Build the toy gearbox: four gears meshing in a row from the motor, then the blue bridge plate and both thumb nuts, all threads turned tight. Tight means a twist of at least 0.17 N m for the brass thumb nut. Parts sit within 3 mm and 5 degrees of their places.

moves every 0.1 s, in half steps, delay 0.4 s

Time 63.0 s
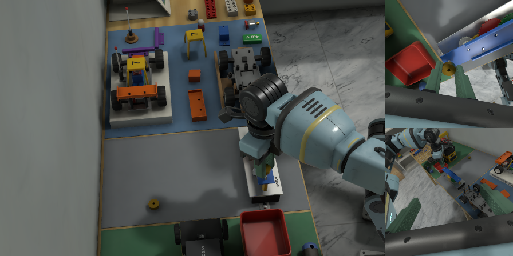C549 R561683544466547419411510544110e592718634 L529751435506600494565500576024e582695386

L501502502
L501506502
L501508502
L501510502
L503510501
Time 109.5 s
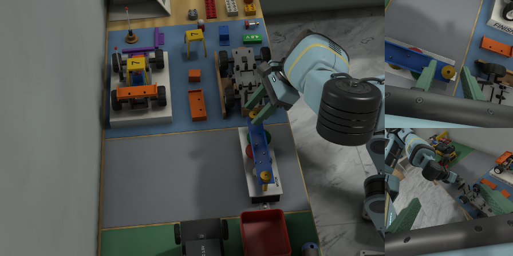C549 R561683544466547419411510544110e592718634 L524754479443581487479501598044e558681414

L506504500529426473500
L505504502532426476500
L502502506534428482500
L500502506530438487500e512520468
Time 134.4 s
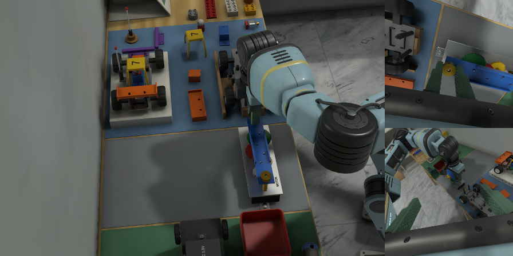C549 R561683544466547419411510544110e593718634 L526757480501600500502500400022e557693410

L499498498500522500500
hold
hold
L500500500500500500500
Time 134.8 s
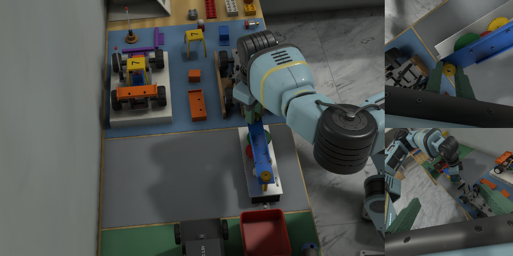C549 R561683544466547419411510544110e593718634 L526757480501600500431500428022e557694410

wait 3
L499500498500494500513
L499498498500480500500
L499498498500442500500
L500500500500404500500e500498500
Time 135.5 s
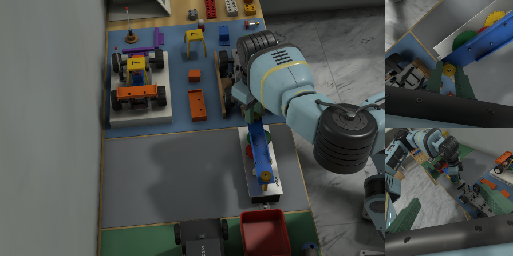C549 R561683544466547419411510544110e593718634 L526757480501600500428500430022e557694410

L500500500500384500500
L500500500500380500500e500498500
L500500500500380500500
L500500500500380500500
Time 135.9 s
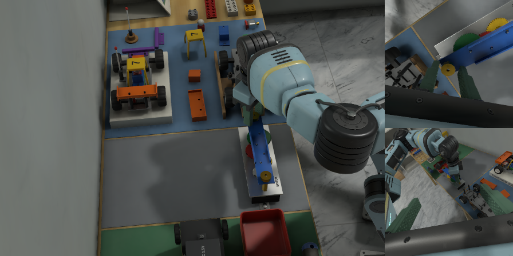C549 R561683544466547419411510544110e593718634 L526757480500600500444500417035e557693410

L500500500502380499500e502496499
L500500500502380499500
L502500499500380500500e500500500
L501498502501380502500
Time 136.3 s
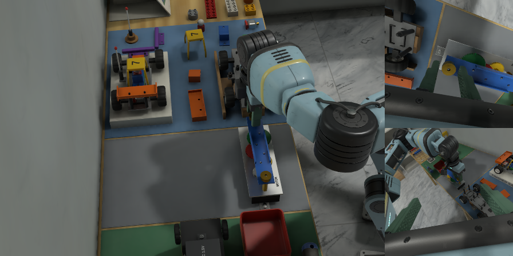C549 R561683544466547419411510544110e593718634 L526757480500600500526500403035e557692410

L500502500500380500500
L500500500500380500500e501492502
L500500500500380500500
L500500500502380499500e502494499
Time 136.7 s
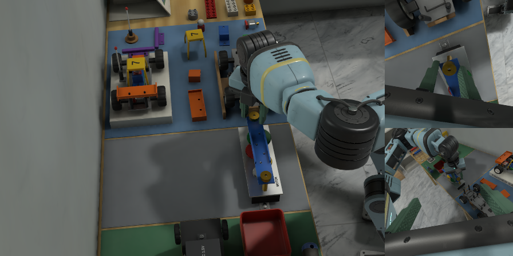C549 R561683544466547419411510544110e592718634 L526756480500600500591500459035e557691410

L500498500502380499500
L500500500500380500500e500498500
L500500500500380500500
L500500500500380500500
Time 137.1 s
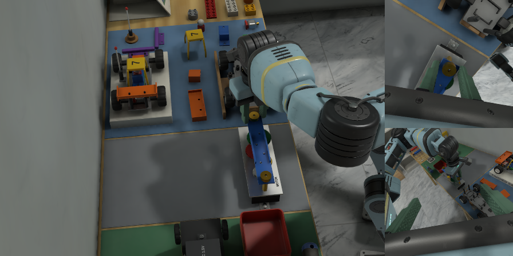C549 R561683544466547419411510544110e592718634 L526757480500600499594500535035e558689411

L500500500500380500500e501492502
L500500500500380500500
L500500500500380500500e501494502
L500500500500380500500
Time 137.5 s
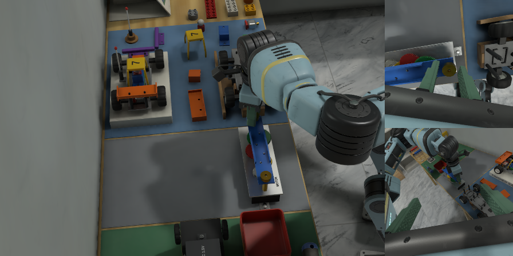C549 R561683544466547419411510544110e593718634 L526757480500600500522500598035e558688411

L500500500502380499500e501494502
L500498500502388499477
L500500500500430500500
L500500500500474500500
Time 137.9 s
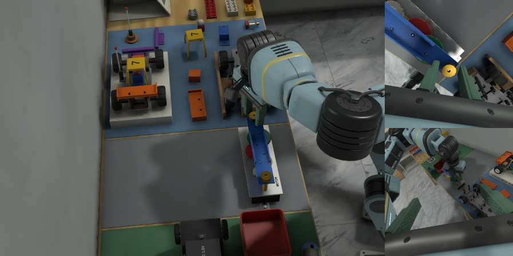C549 R561683544466547419411510544110e593718634 L526757480500600500438500578035e558686411

hold
hold
hold
L498500501500544500500e497512499
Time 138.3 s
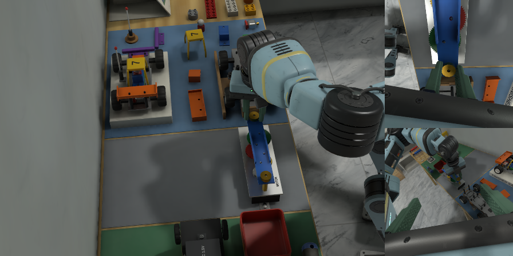C549 R561683544466547419411510544110e593718634 L526757479500600500401500516023e558684412

L498500501500586500500
L498500501500604500500
L499500503499606503500e499506498
L500500500499604503500
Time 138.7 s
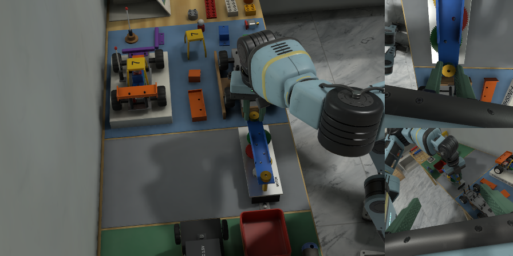C549 R561683544466547419411510544110e593718634 L526757479500600500401500514023e558684412

L500500500500604500500e499508498
L500500500500606500500
L500500500500606500500e499508498
L500500500498604501500
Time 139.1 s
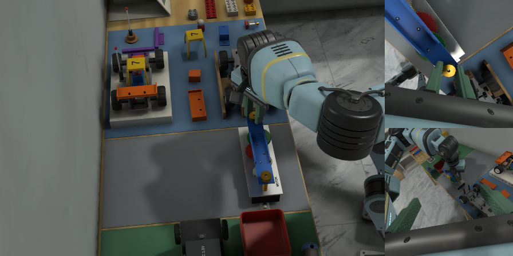C549 R561683544466547419411510544110e593718634 L526757480500600500440500580023e558686411

L502500499498604501500e499512496
L501500497498604501500
L501500497498604501500
L499500498498604501500e499508498
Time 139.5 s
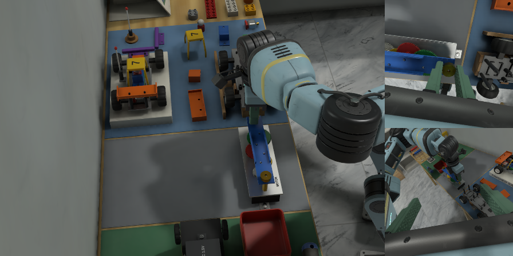C549 R561683544466547419411510544110e592718634 L526757480500600500514500599023e558688411

L499500498498602501500
L499500498500588500500
L499500496500570500500
L499500496498560501500
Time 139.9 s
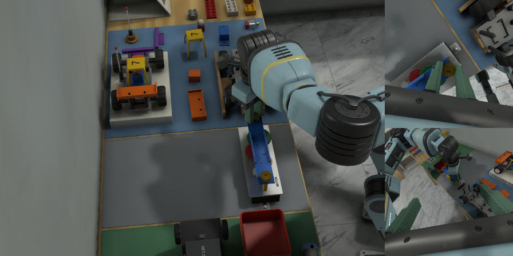C549 R561683544466547419411510544110e593718634 L526757480500600500572500569023e558689411

L499500496498560501500e499508498
L499500498500560500500
L499500498500558500500
L497500499500558500500
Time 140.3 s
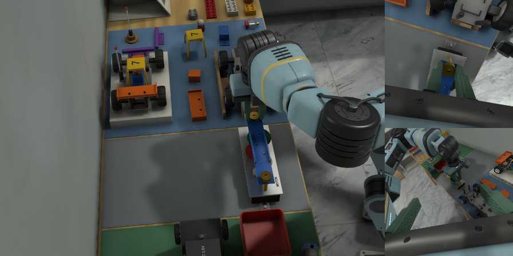C549 R561683544466547419411510544110e593718634 L526757480500600500600500506023e558690410

L497500499498560501500
L497500499499560503500e499508498
L497500499498560501500
L497500499500558500500
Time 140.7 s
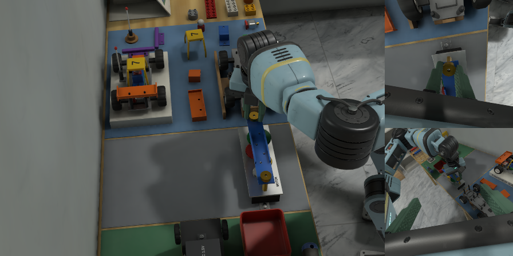C549 R561683544466547419411510544110e593718634 L526757480501600500593500463022e558691410

L497500499500558500500
L497500499500560500500
L497500499500560500500e501504497
L497500499501560502500
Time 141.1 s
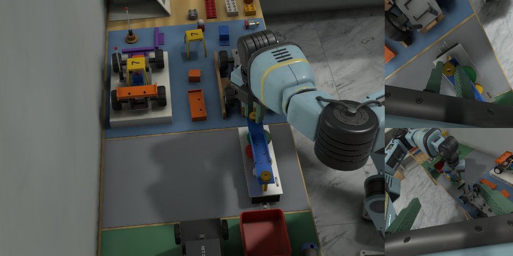C549 R561683544466547419411510544110e593718634 L526757480500600500572500430022e557692410

L497500499501558502500
L500500500500478500500
hold
hold
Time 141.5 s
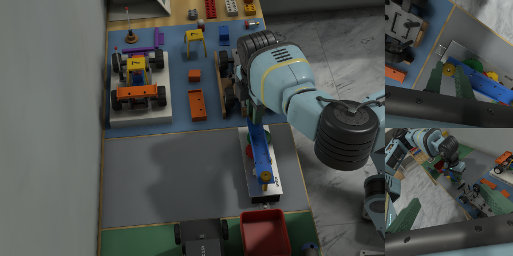C549 R561683544466547419411510544110e593718634 L526757480501600500530500405022e557692410

hold
hold
L500500500500514500500e499506498
L500500500500528500500
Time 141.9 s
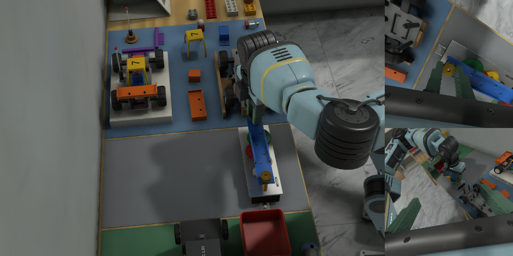C549 R561683544466547419411510544110e592718634 L526757480501600500534500406022e557691410

L500500500500522500500
R500502500 L500500500500510500500
hold
hold
L500500500500502500522
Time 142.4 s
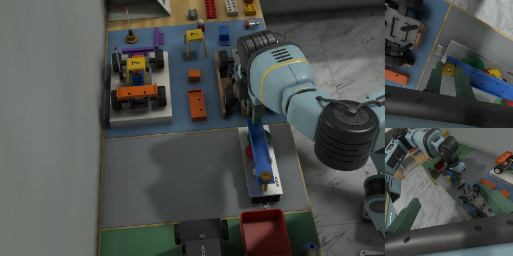C549 R561683544466547419411510544110e593718634 L526757480501600500525500403022e557692410

hold
hold
hold
L500498500
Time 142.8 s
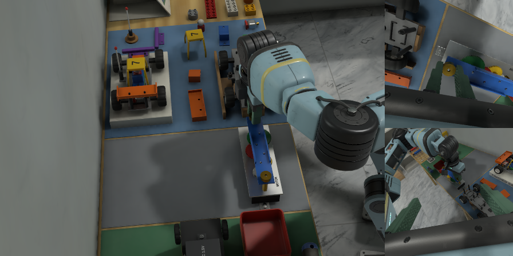C549 R561683544466547419411510544110e593719634 L526757480501600500522500402022e557692410

L500484500
L499468498500496500500
L504450492501478496500
L508444487503456490500e512488487
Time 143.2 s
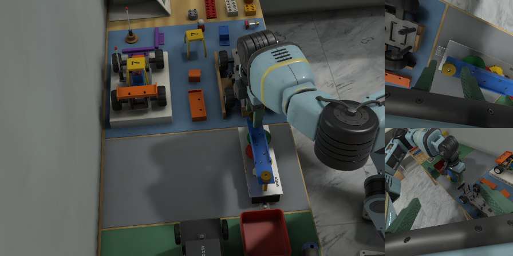C549 R561683544466547419411510544110e593719634 L526757480501600500521500402044e557692410

L509452482506432487500
L511470477510418486500
L510476475512412487500
L510480475515410488500e536508458
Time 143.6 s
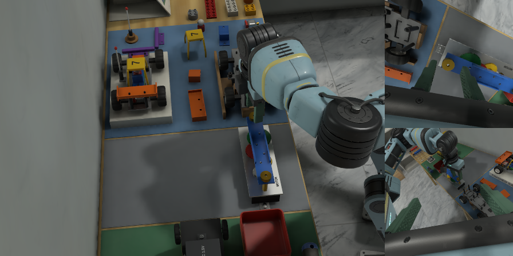C549 R561683544466547419411510544110e593719634 L526752479501600500524500403044e558689410

L509480478516410490500e541512454
L507480476516410492500e545518452
L505478477518412496500
L502478476519410500500
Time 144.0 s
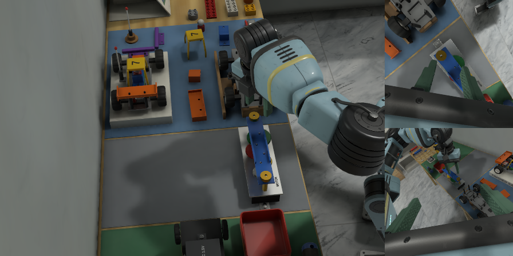C549 R561683544466547419411510544110e592719634 L528743475508599508569500427044e564688403

L501478474518410502500
L501478472516410503500
L499478473515412507500
L498478471514410510500
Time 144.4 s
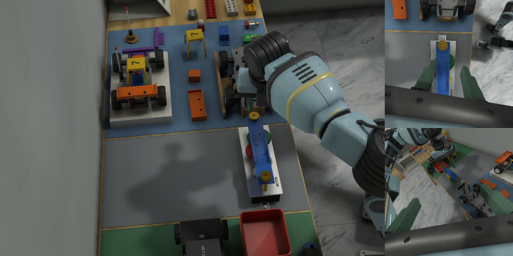C549 R561683544466547419411510544110e592719634 L530738470502597526600500494044e574691393

L499478468513410512500
L501480468511414513500
L501484472508432510500
L500488481505452507500
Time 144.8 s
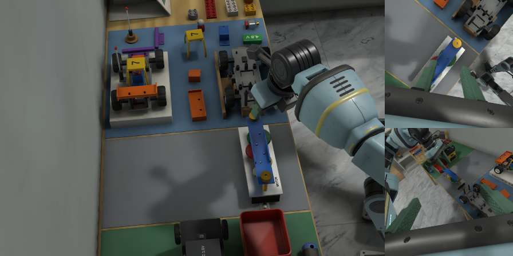C549 R561683544466547419411510544110e592719634 L530733464478593531582500557044e585695384

L499494490501474504500
hold
hold
hold
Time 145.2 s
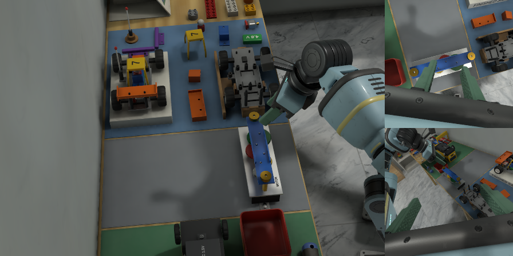C549 R561683544466547419411510544110e592719634 L530729458455587518536500593044e591697381

hold
hold
hold
hold
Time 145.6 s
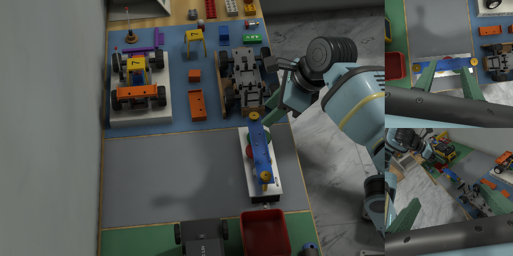C549 R561683544466547419411510544110e592719634 L530728456451587513525500597044e590696382

hold
hold
hold
hold
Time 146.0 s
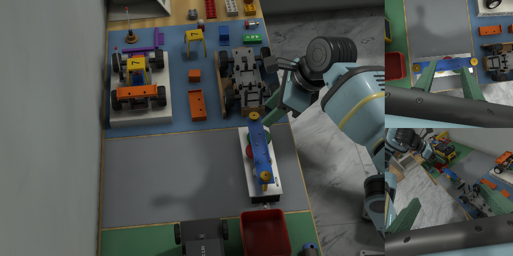C549 R561683544466547419411510544110e592719634 L530728456452587513525500597044e590696382

hold
hold
hold
hold
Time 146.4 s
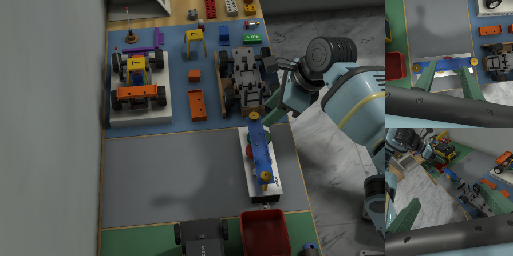C549 R561683544466547419411510544110e592719634 L530728456452587513525500597044e590696382

done
